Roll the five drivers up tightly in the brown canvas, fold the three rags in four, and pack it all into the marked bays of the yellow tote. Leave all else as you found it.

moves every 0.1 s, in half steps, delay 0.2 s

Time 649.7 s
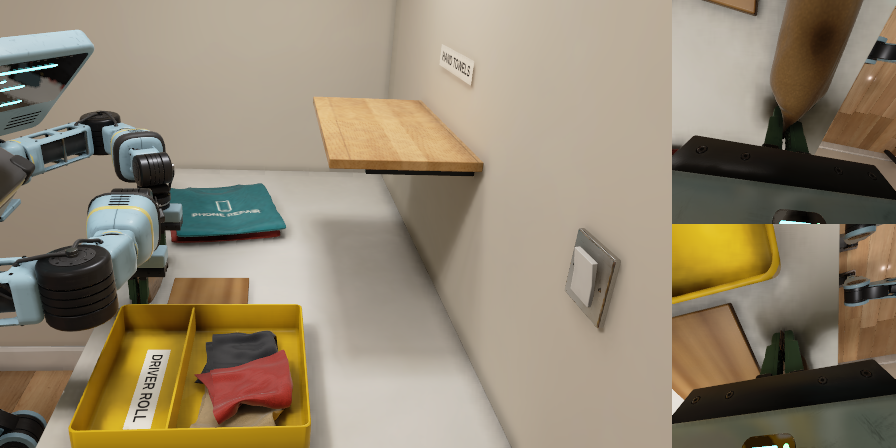C523 R412665511501600500401501490005e416608434 L406665564501600499401501489005e358608625

R501494498 L500494500
R500490500 L500490500
R500488500 L500488500
R500486500 L500488500
R500486500 L500486500
R500486500 L500486500
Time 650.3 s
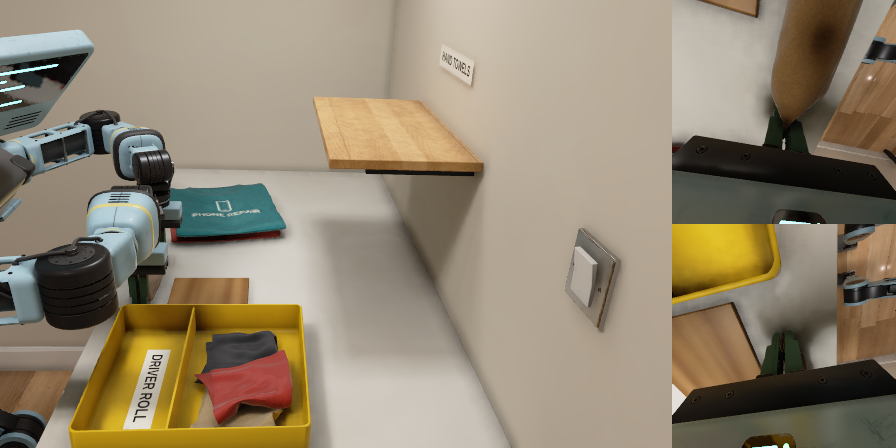C523 R412663511501600500401501490005e416607434 L406663564501600499401501489005e358608625

R500486500 L500486500
R500486500499500502500 L500486500502502501500
R499488502 L500486500
R499488502502500501500 L500486500
R500486500 L498488499
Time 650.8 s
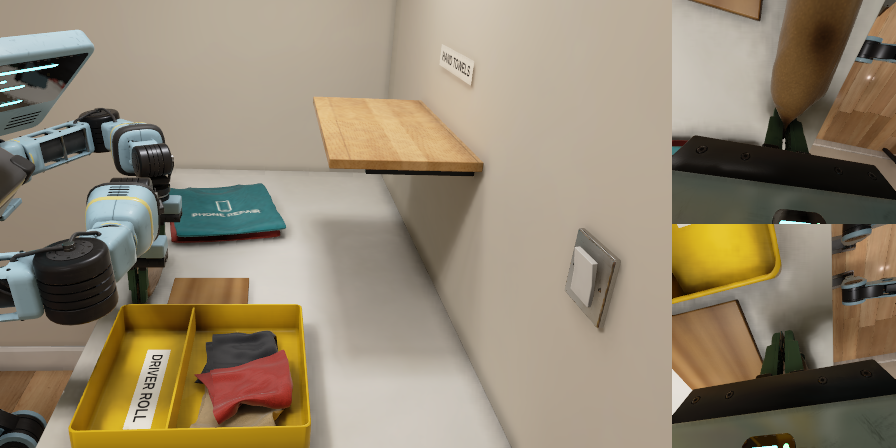C523 R412660511500600499401500490005e416605434 L406659564500600500401500490005e358607625

R500488500 L498490499
R500492500 L500492500
hold
L500498500
hold
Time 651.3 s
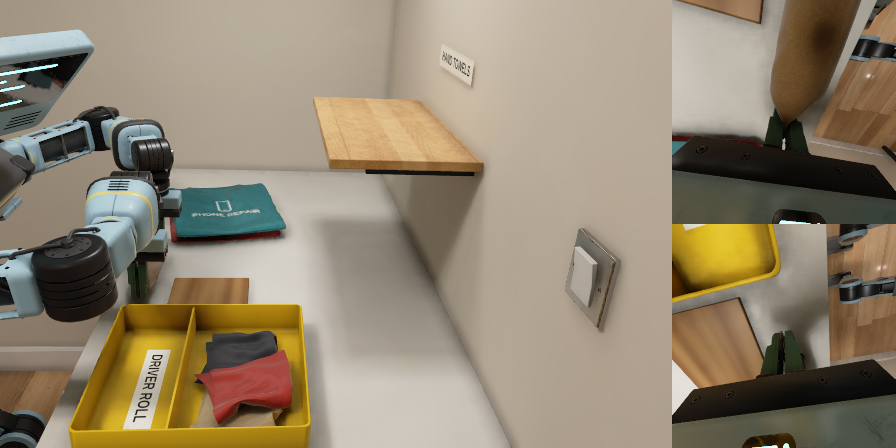C523 R412657511500600500401500490005e416604434 L406656564500600500401500490005e358606624

hold
hold
hold
hold
hold
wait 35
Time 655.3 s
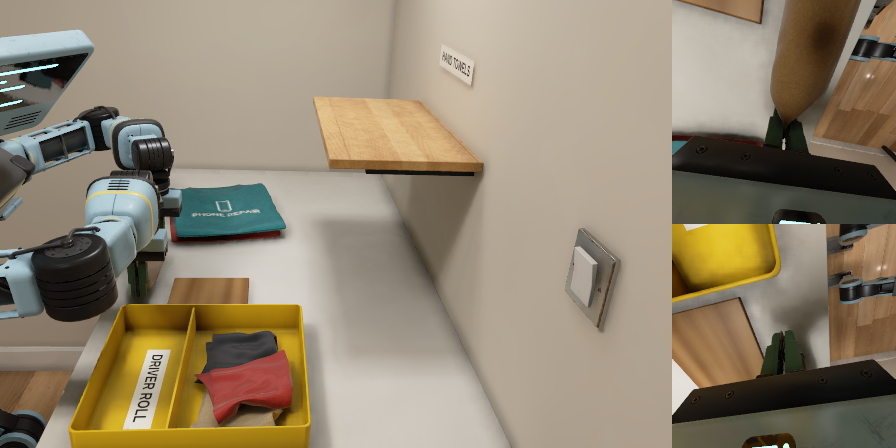C523 R412657511500600500401500490005e416604434 L406656564500600500401500490005e358606624

hold
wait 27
R500492500 L500492500
R501482498 L500482500
R501472498 L504472498
R504466498 L505466497
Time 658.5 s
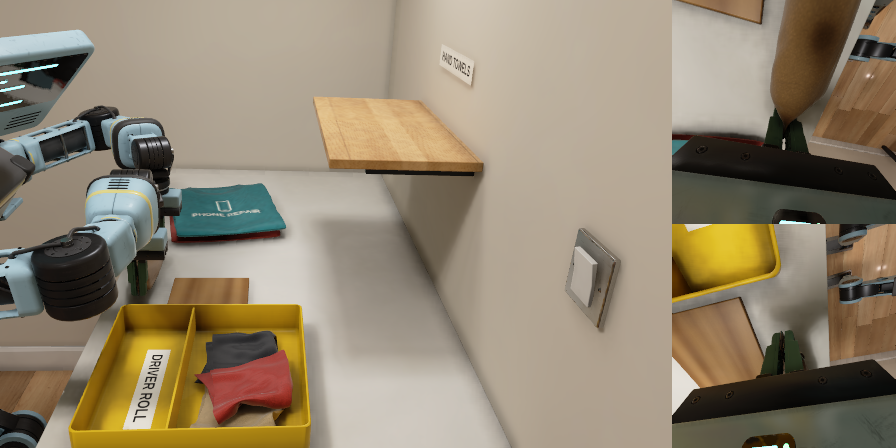C523 R412655511500600500401500490005e416604434 L406655564500600500401500490005e358605624

R507466498 L505466497
R507468495 L507468495
R507470495e497478497 L509468492e509482492
R509472492 L509470489e511480491
R512474486 L511474488
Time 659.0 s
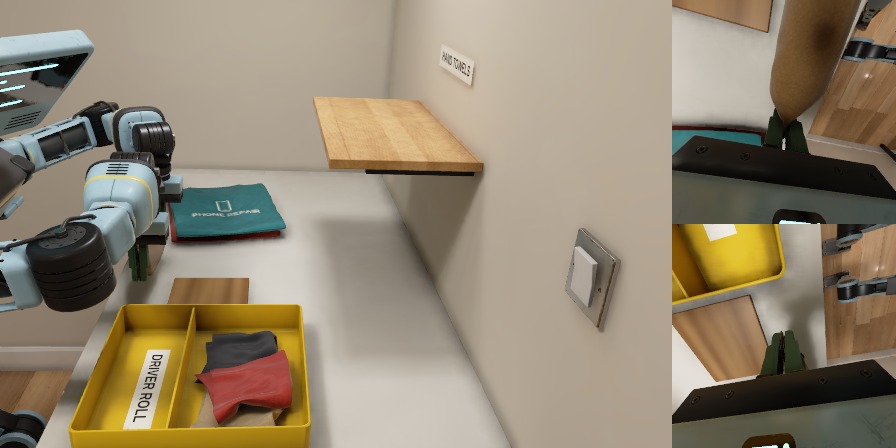C523 R413647510500600500401500490005e416600434 L408646563500600500401500490005e360602623

R513474482 L513476482
R516476479 L517476478
R517478475 L515478476
R514484478 L513484479
R510488482 L510488482
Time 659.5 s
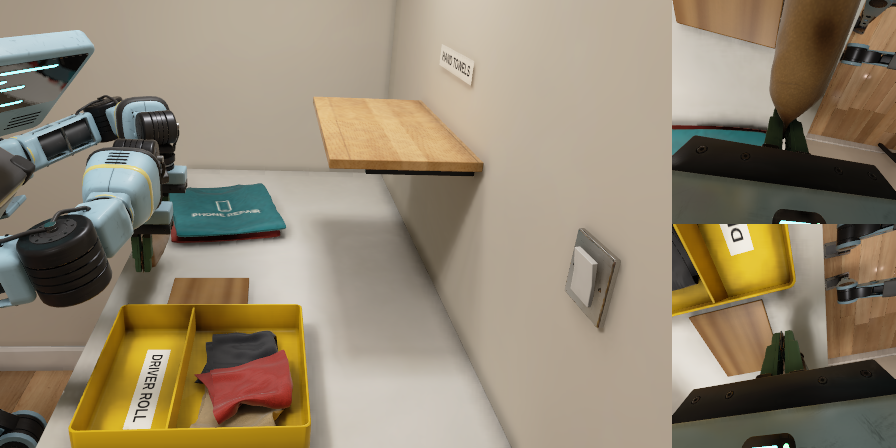C523 R417640506500600500400500490005e415596430 L411639558500600500401500490005e365598620

R505494491
L503498497
hold
hold
hold
R504500490 L502498491
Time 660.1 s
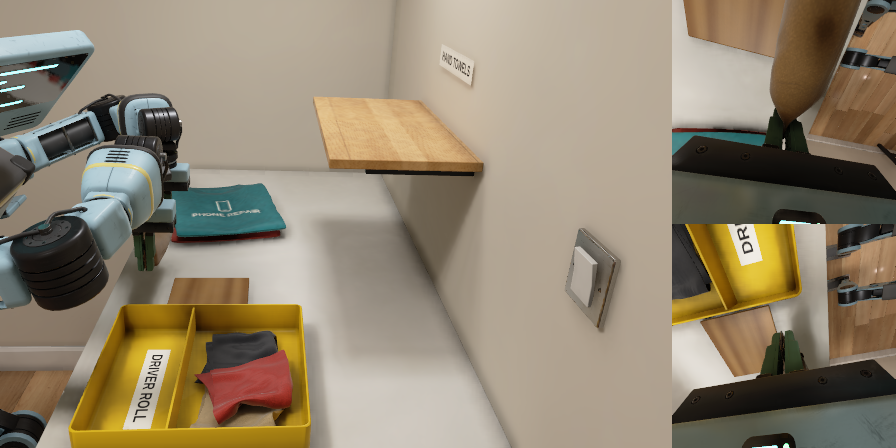C523 R419638503500600500400500490005e415595427 L413637555500600500401500490005e368596617

R507498480 L506498481
R511496467 L511498467
R513496458 L514496457
R516496455e496496459 L514494454e533486465
R514496454e494494458 L514496454e530484465
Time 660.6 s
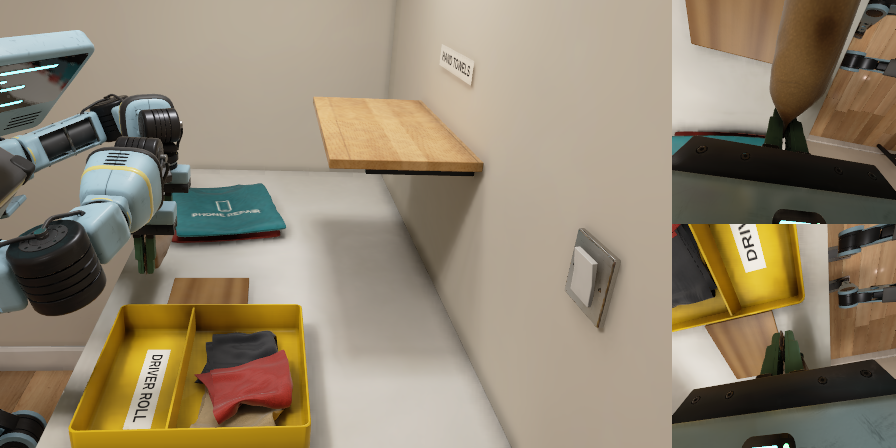C523 R420638499500600500401500490005e415595423 L415637551500600500401500490005e372596614

R514496454498498499500 L514496454
R512498452 L511496454
R511498454 L511498454
R510498455 L510498453
R508498454 L508498454
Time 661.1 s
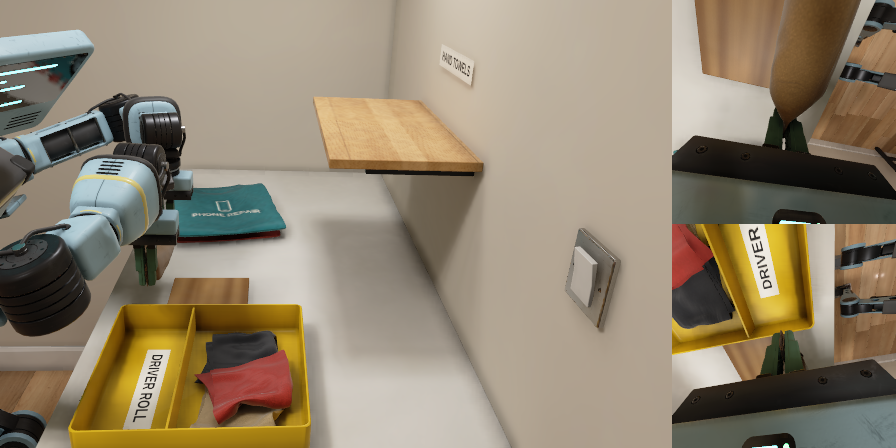C523 R424637487500600500401500489005e414595412 L419636539500600500401500490005e380593605

R507498453 L507500453
R507500453 L507500453e522490463
R507500453 L507500453e522490460
R504500453 L507498453501498498500e520488459
R504500453 L504500453
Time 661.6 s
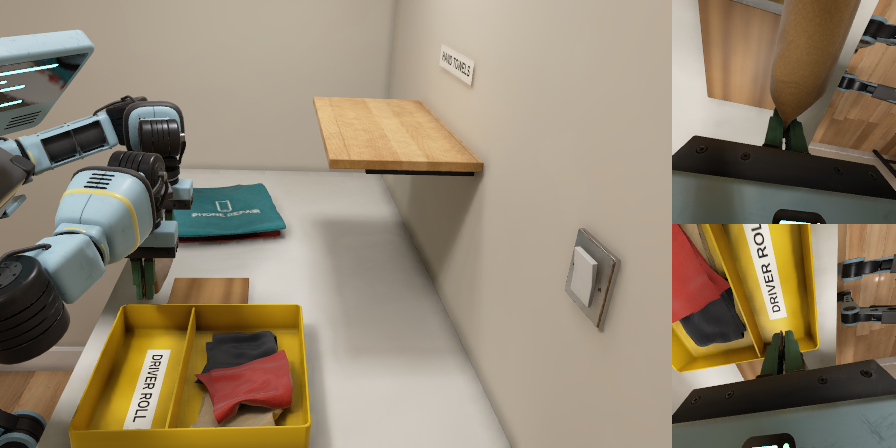C523 R427636474500600500401500489005e412597400 L421636526500600500401500490005e388591595

R505500451e482500460 L505498451
R507500453e480500459 L505500451
R507500453e480502462 L505500451
R504500453 L505500451
R504500453 L505500451
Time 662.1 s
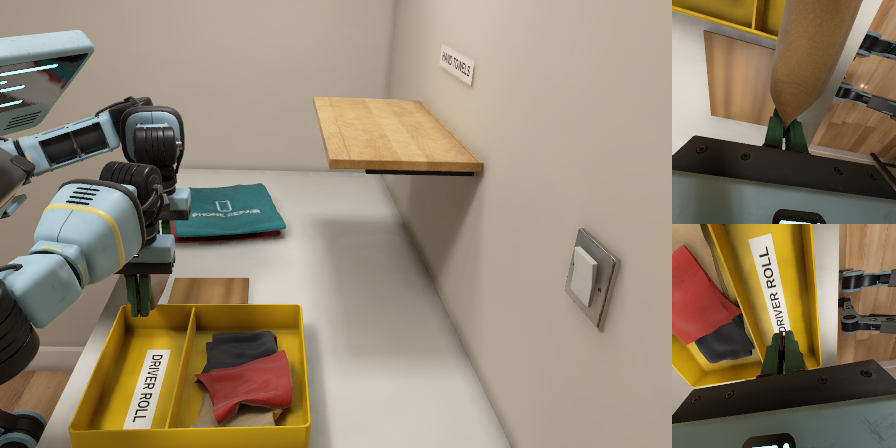C523 R428636461500600500401500489005e407598389 L423636513500600501401500489005e393589583

R505500451 L504500453
R505500451 L504502453
R504500453 L505502451
R506500454 L505500451
R506502454 L506500454e506494457
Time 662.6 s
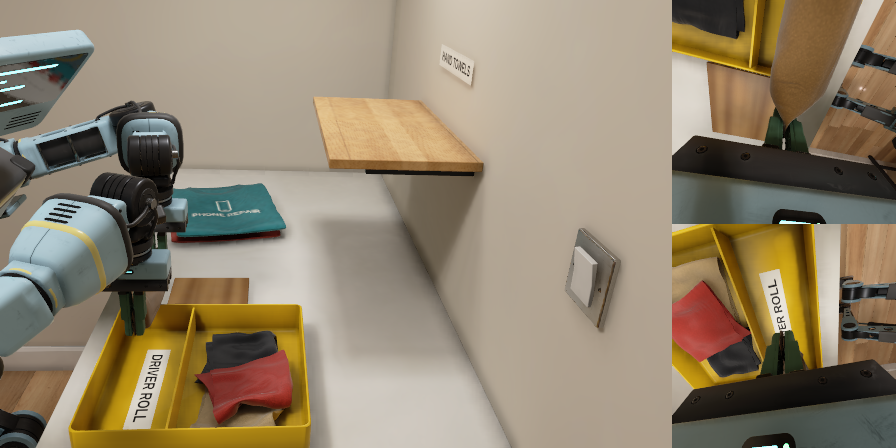C523 R430637448500600499401500489005e402600379 L424636500500600501401500489005e397589572

R503504454 L504504456e504494459
R503506454 L503506454
R504510456 L503510454
R506516457 L504516456
R503516466 L503516466
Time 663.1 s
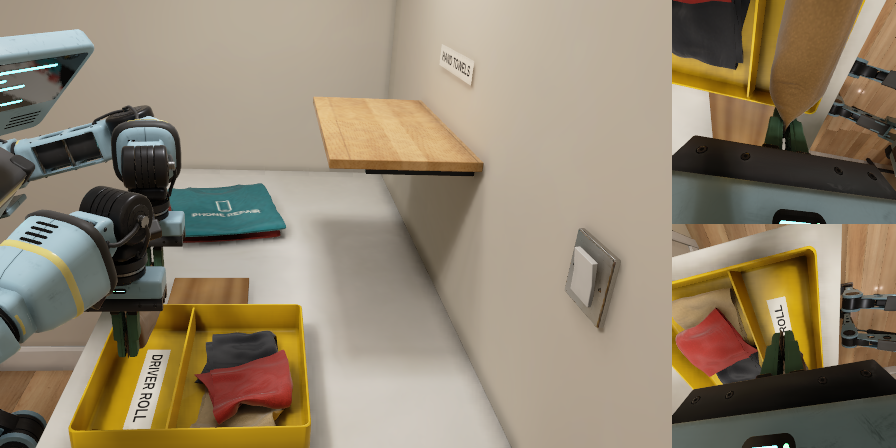C523 R431637435500600499401500489005e395602370 L426637487500600501401500489005e400589559

R501512474 L503512476498500499500
L502506489
hold
R500500500
hold
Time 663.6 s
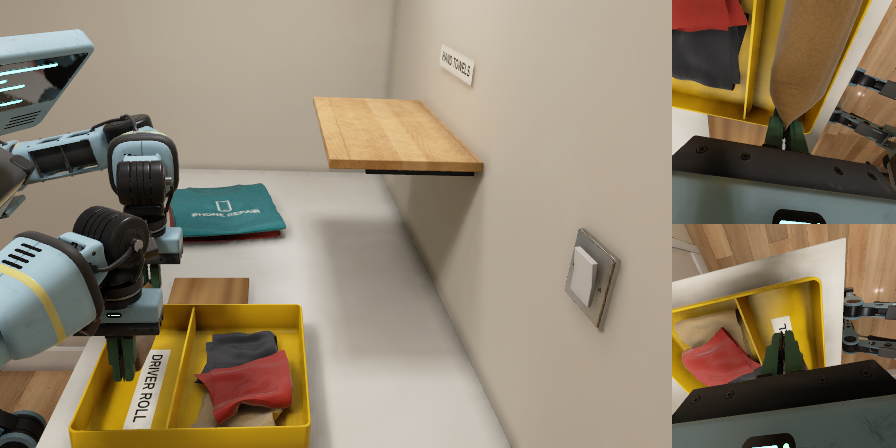C523 R432641427500600499401500489005e391605365 L427641479500600500401500489005e401591552

R500500500501500498500
hold
R500502500 L500502500
R500508500e498498499 L500506500
R500516500e495496496 L498514499
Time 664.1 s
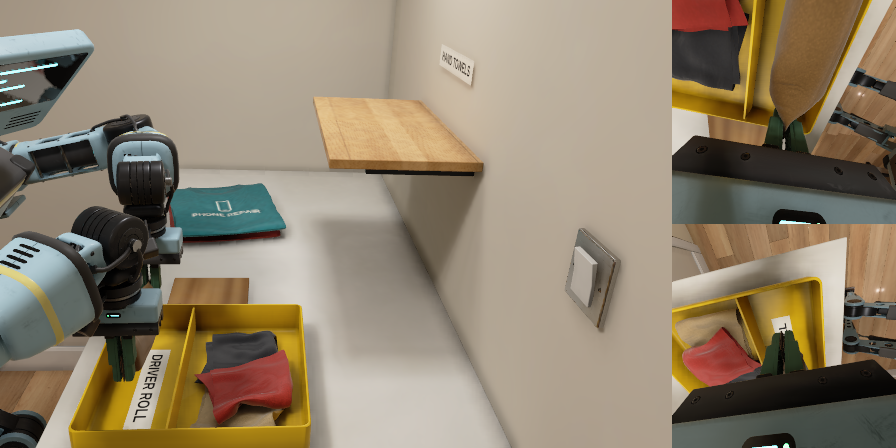C523 R432641427500600500401500489005e391605365 L427641479500600500401500489005e401591552

R502520501e498504499 L498520499
R500524500500502500500 L500524500
R500526500 L500526500500502503500
R500526500 L500526500
R500528500503500500500 L501524498
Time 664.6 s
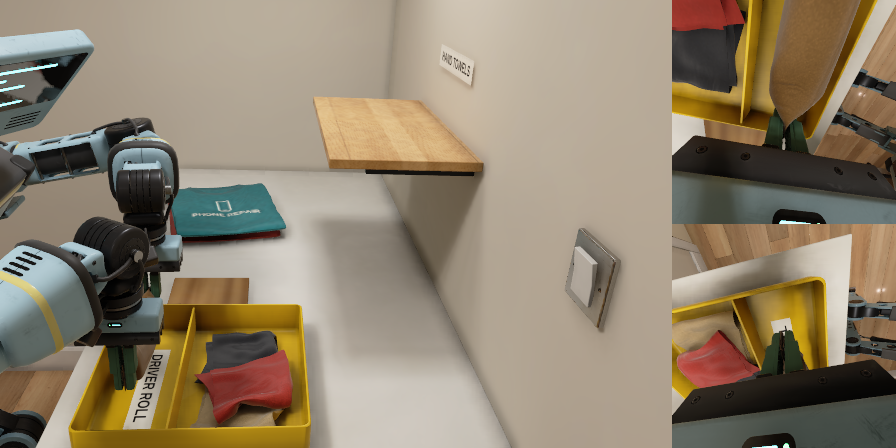C523 R432645427500600500401500490005e390606364 L427645479501600500401501489005e401593552

R502526501 L500524500e502508501
R502526501 L500526500e502506501
R502526501 L503526500
R503526500 L503526500
R503526500 L503526500
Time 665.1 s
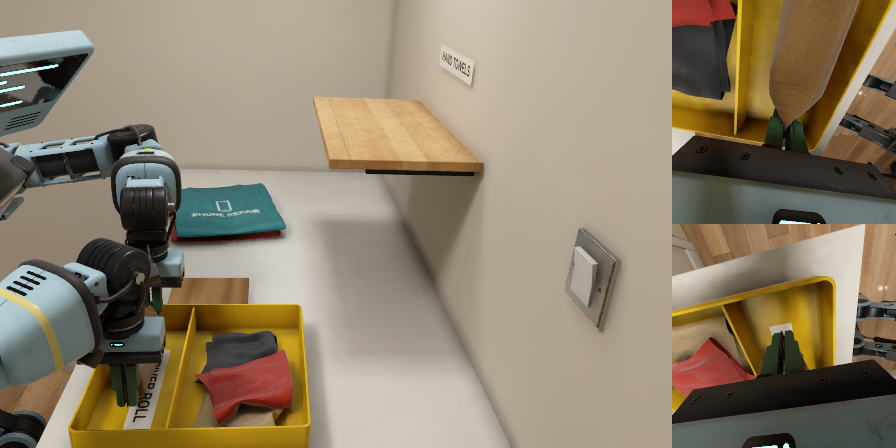C523 R432653427500600501401500490005e390609364 L427652479499600500400499490005e402597552

R506526500 L504526501
R510524501 L507524501
R511524502 L511524502
R511520502 L513520501
R511514502 L510514501
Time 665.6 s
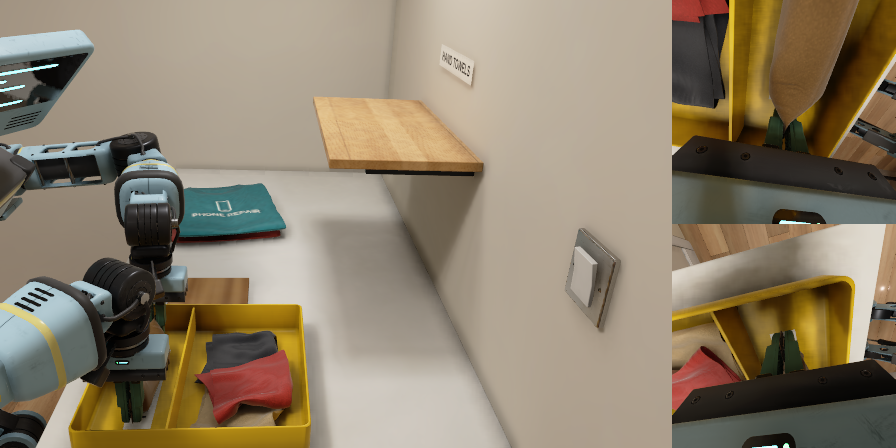C523 R434660427500600501401500490005e390612364 L428659479499600500401499490005e403601552

R507508501 L507508501
hold
hold
hold
R501500498498500499510
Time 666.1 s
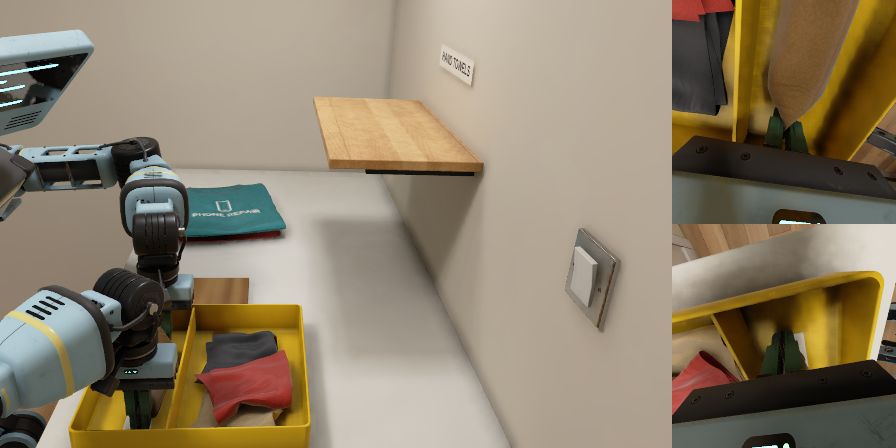C523 R436663428500600501401500490005e391613365 L430663479499600500400499490005e403603551

R501502498497500500506 L501502498498500499510
L503504500498500499505
R500502500500500500505 L502504501500498500508
L500502500
R498500499500500500505 L498502499500500500506
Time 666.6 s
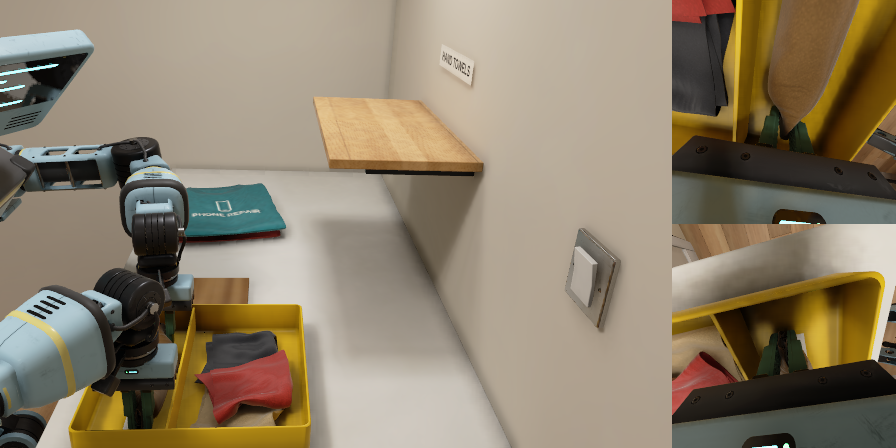C523 R436663428500600500401500490011e391613365 L431663479500600500400500490015e403603551

hold
R500500500499500502506 L500500500500500500505
hold
R500500500500500500505 L500500500500500500506
hold
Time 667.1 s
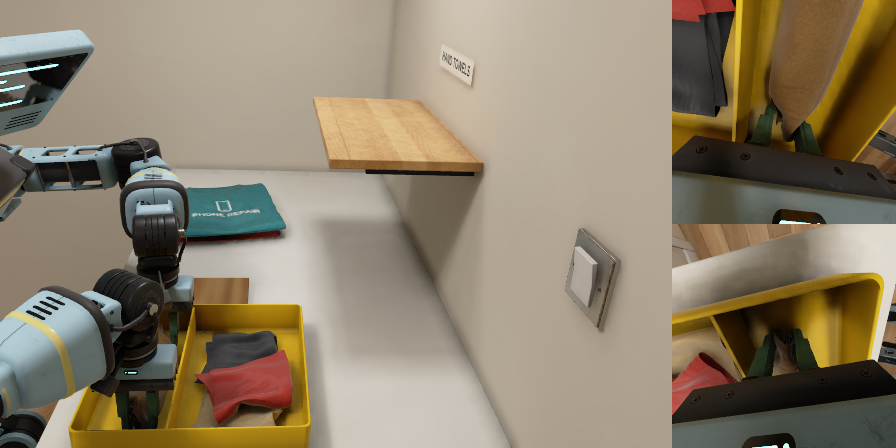C523 R436664427500600499401500490027e391613365 L431663479500600500401500489026e403603551

hold
hold
R498496496 L498494506
R499492492 L496488510
R499484489 L497482513501500498500
R499478489503500500500e489486491 L497476513
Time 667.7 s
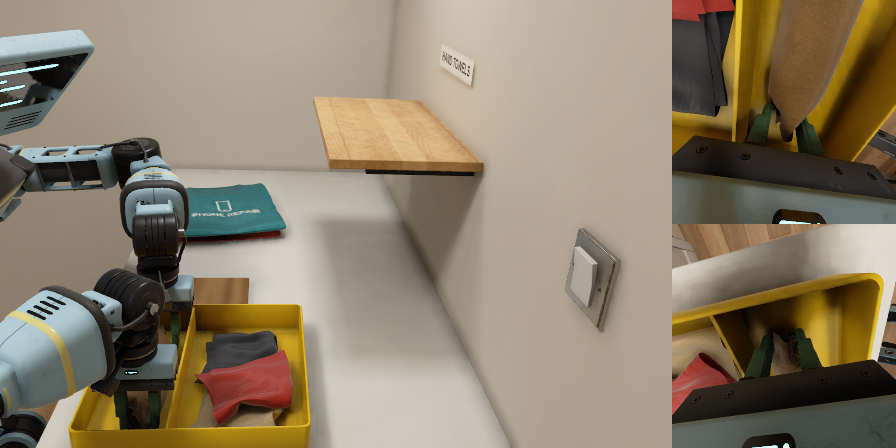C523 R436663427500600499401500490032e391613365 L430663480500600500401500489032e403603552

R498472490 L498472509
R498470493500500500500 L498470506e496478507
R500470494 L499470504
R500468497 L499468504
R501466496 L500468503
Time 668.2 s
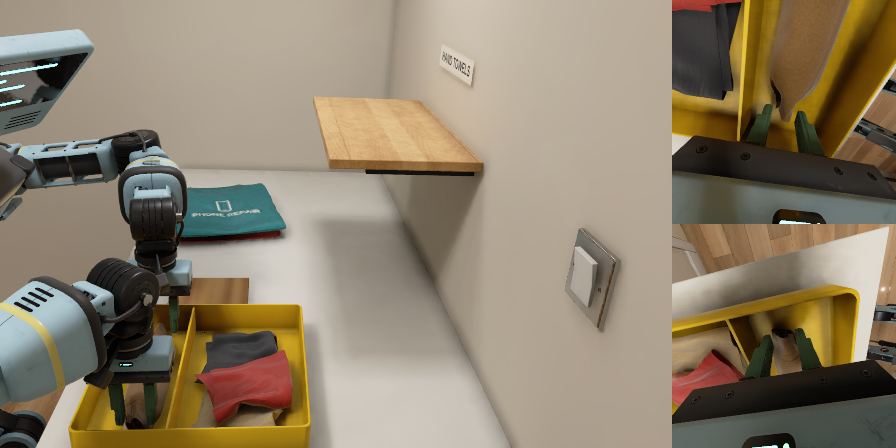C523 R436657424500600500401500490032e389610363 L430657482501600500401501489032e402599555

R500468497500500500504 L499468504500500500504
R498470496 L499468504
R500468494500500500503 L499468504
R500468494 L499470504
R500470497 L499470504500500500504
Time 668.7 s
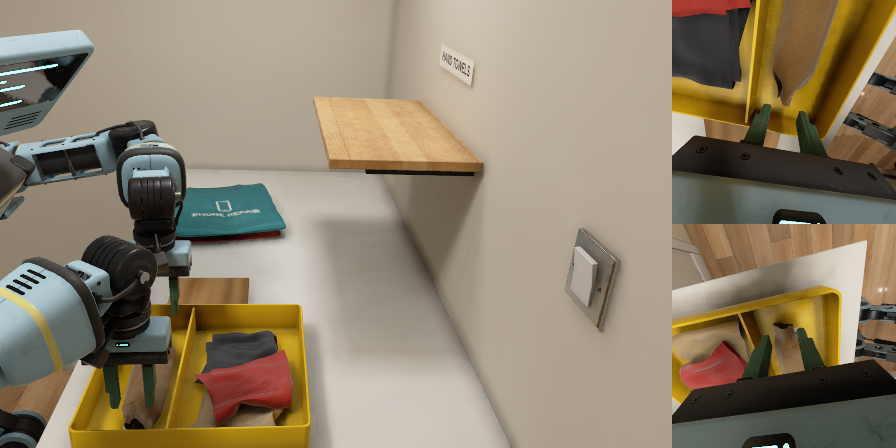C523 R435648423500600500401500490036e389608363 L429648483501600500401501490036e401595556

R500476497 L500476503
R500484497 L500482503
R500492497 Le497490500
hold
R500500500 L500500500
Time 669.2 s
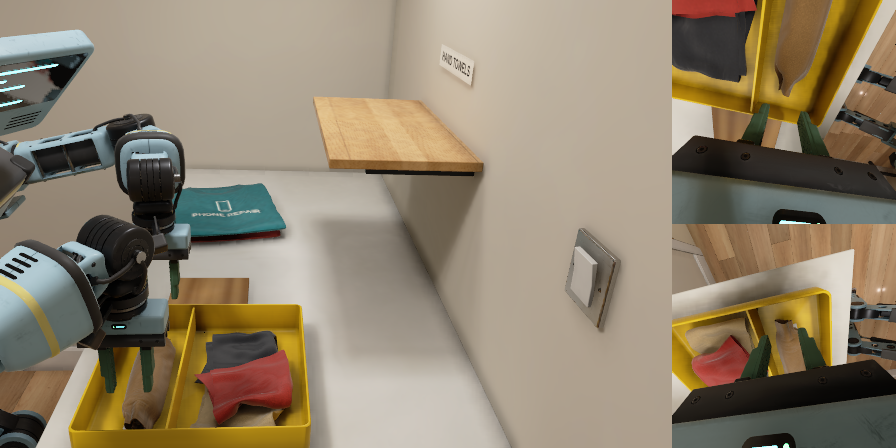C523 R435641422500600500401500490038e389605363 L429641484501600500401501490040e401592556

hold
R500500500500500500505 L500500503
R498494499 L504500514
R497486497500500500507e498486499 L509500529500500503503
R497476495 L516500546
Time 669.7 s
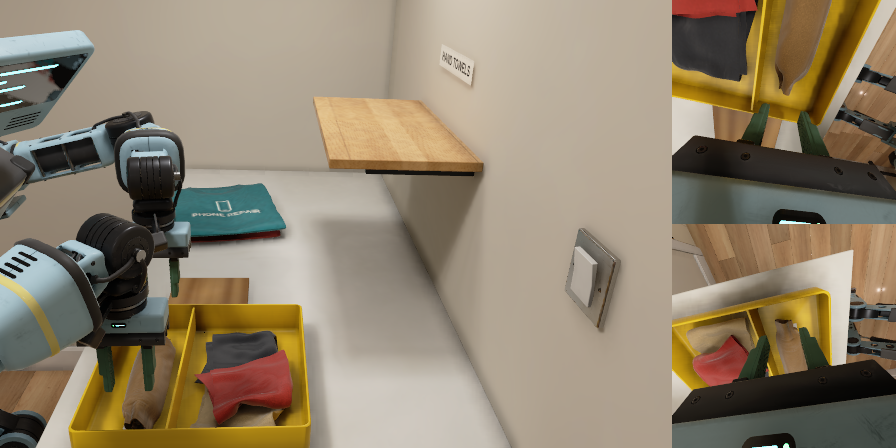C523 R435641422500600500401500490043e389605363 L429640485501600500401501490040e400591556

R494472492500500500506 L522500559
R492470491499500502500 L524500564
R491470489499500502508 L524502564500500500504
R489472488 L524508564e490504547
R486474488500500500508 L524514566e490502545
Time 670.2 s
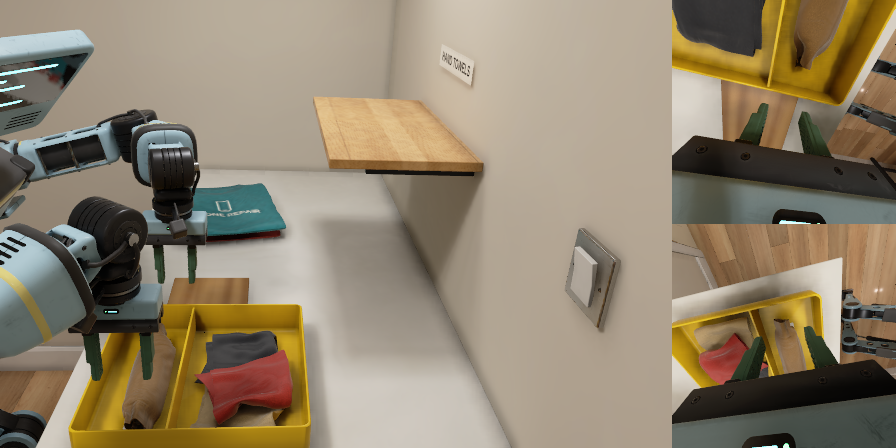C523 R434634420500600500401500490062e388602363 L434640499500600500401500490047e399592566

R485476487 L524520564
R483476485500500500511 L524530561
R479474482e479486487 L520540550
R472468478500500500517e472482483 L516544536500500500503
R463464473e466482481 L509556524
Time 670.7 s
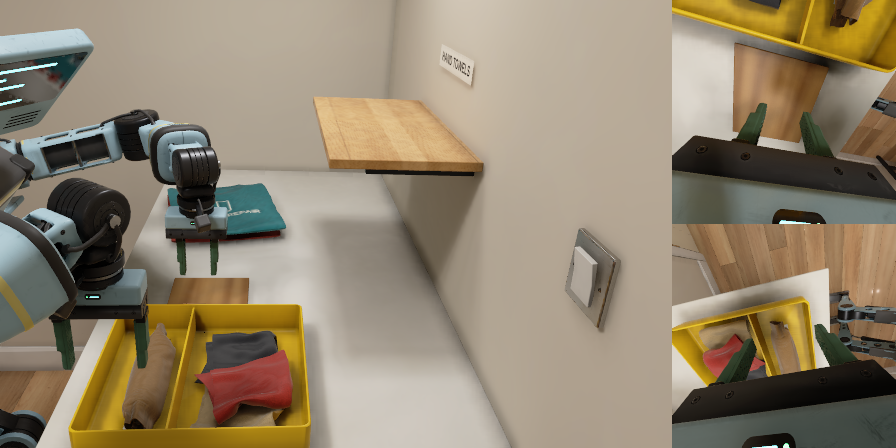C523 R430627417500600500401500490082e385600361 L440646516500600500401500490047e397595579

R458466469500500500514e466494478 L505562512
R464472471e469496481 L502556507
R473482479e479500487 L502540501
R485492490 L500522500
hold
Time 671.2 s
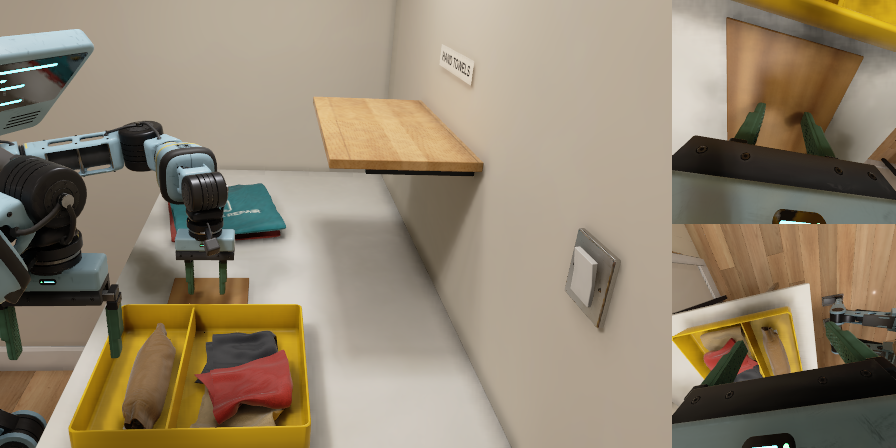C523 R421619409500600500400500490110e377597356 L442661521499600500401500490050e396603583

L500500500
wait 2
L500504500
L501506498500502500500
L500508500
L500508500
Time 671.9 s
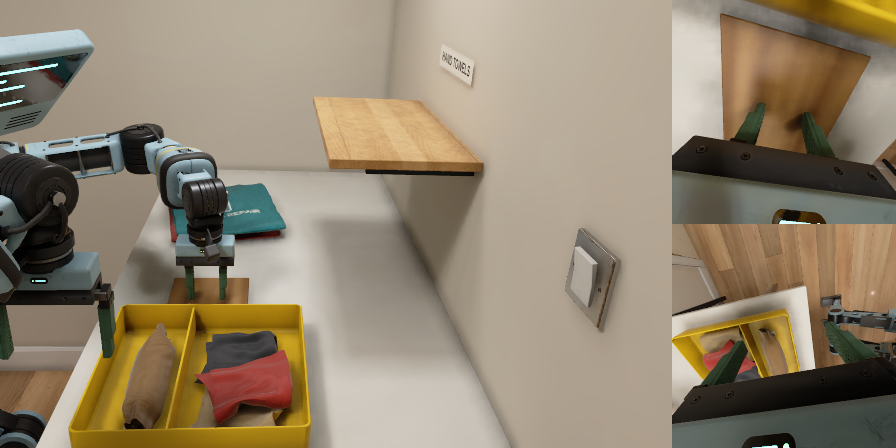C523 R420618408500600500400500490110e376597355 L442663521500600500401500490050e396604583

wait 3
L499508502
L497508503
L495508506
L489508509502498501500
L488508511
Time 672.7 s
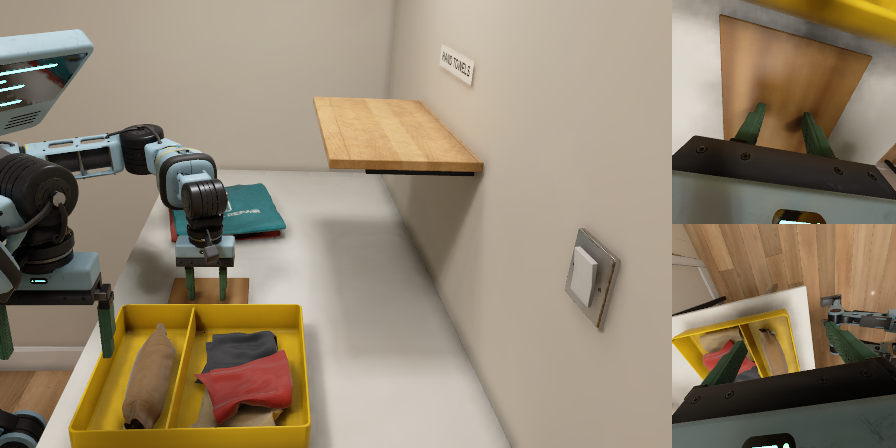C523 R419618408500600500400500490110e376597355 L442663521500600500400500490050e396605583

L489508512500498503500
L491506511
L489508509502498501500
L489508509502498501500
L492508509
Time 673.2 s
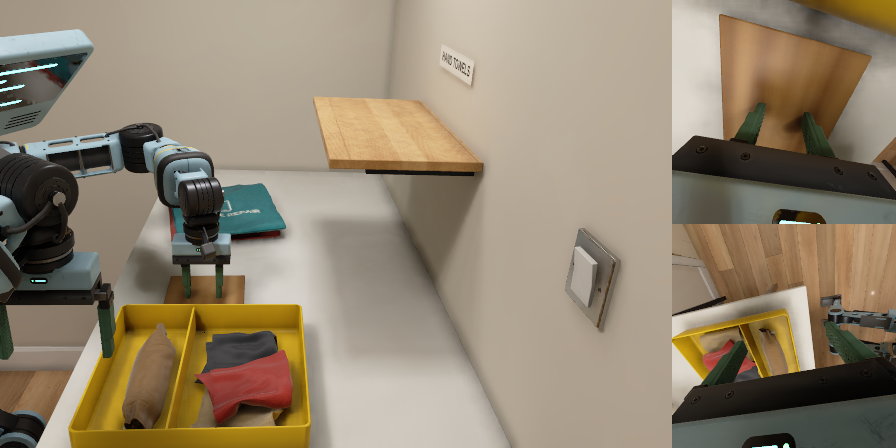C523 R419618408500600500400500490110e376597355 L440663523500600500401500489050e395605586

L495508506
hold
hold
L496490502
L496470505500500503508
L492446512
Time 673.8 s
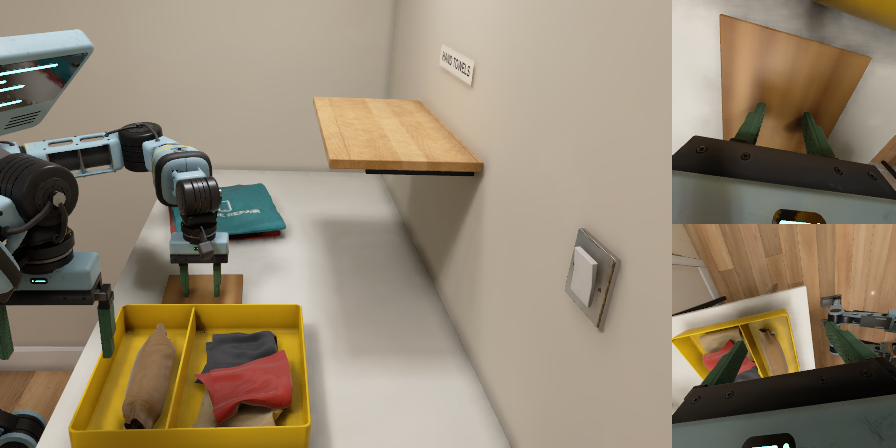C523 R419618408500600500400500490110e376597355 L439663524500600500401500488050e394605588

L486438522500500500512
L474438539
L462442555502502501509e464468551
L456446565
R500500500 L455450567502502501508
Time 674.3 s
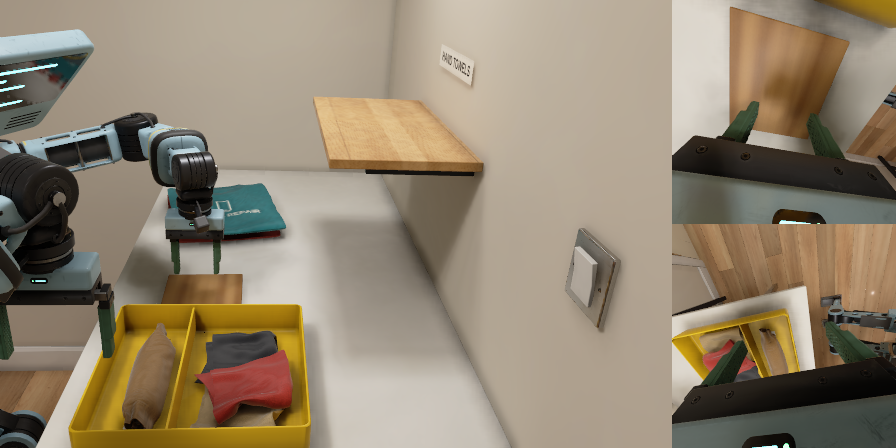C523 R420618408500600500400500490110e376597355 L435650529500600500401500488068e391599593

L456452565
L459452562499500502507
L461456559
L459458559500500500507e449486543
L457460561502500501500e449488540
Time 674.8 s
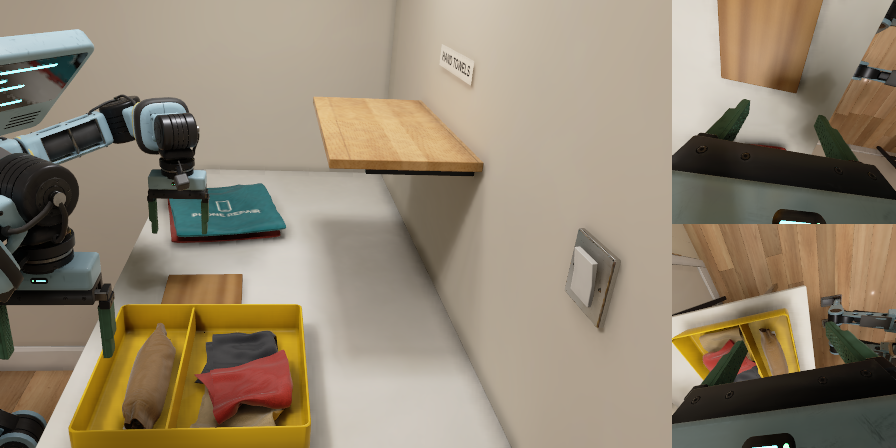C523 R420618408500600500400500490110e376597355 L423636547499600500401499489092e378594608

L457460561502500501508e446492540
L456462562
L456466562500500500503
L462474552
L474482536
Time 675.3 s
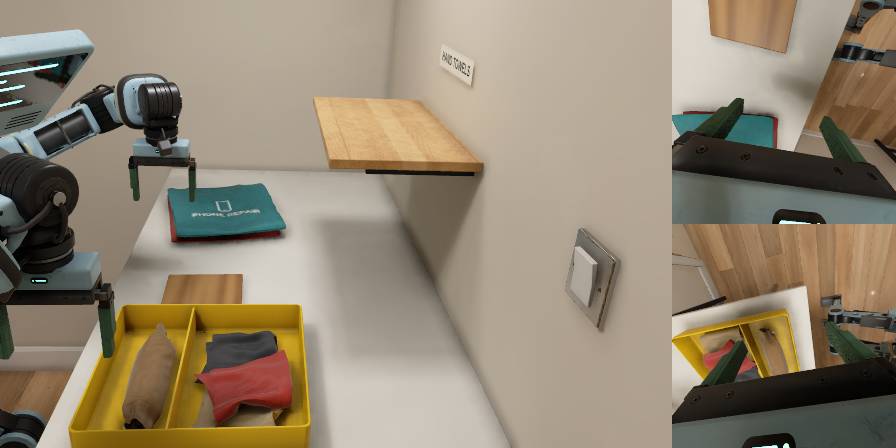C523 R420618408500600500400500490110e376597355 L411625563499600500401499489107e363592619

L486492519
hold
L500500500
hold
hold
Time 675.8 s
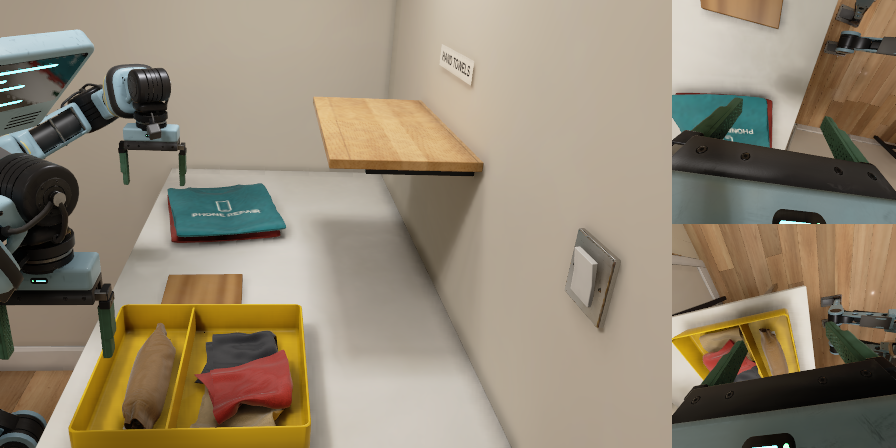C523 R420618408500600500400500490110e376597355 L405621572499600500401499489110e355593624

hold
hold
hold
hold
hold
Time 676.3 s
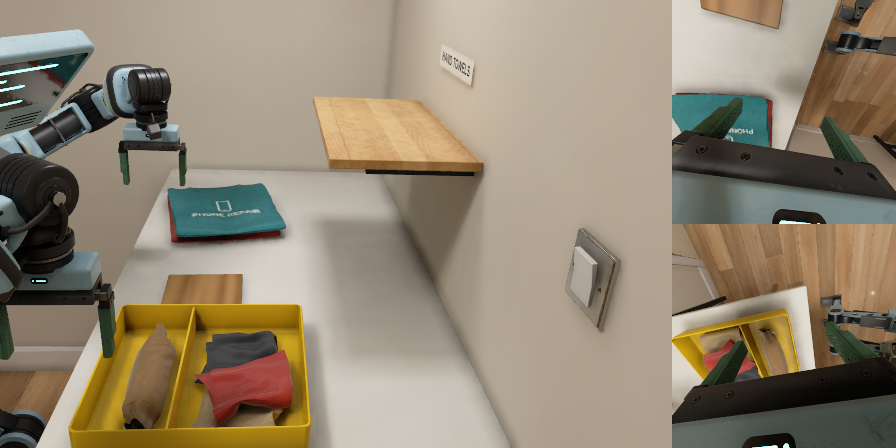C523 R420618408500600500400500490110e376597355 L405621571499600500401499489110e355593624

hold
hold
hold
hold
hold
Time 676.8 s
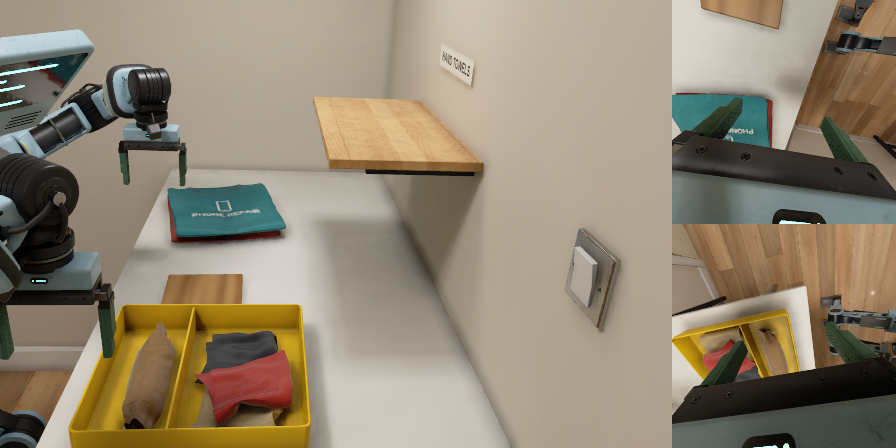C523 R420618408500600500400500490110e376597355 L405621571499600500401499489110e355593624

done
